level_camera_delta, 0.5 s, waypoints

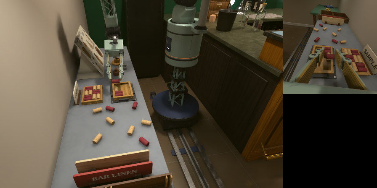R -161 524 924, 8 56 -83, -99 -1 -11, 45. Base. Camera 625, -1 58 81, 100 1 0

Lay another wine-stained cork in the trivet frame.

R504537533501491499494
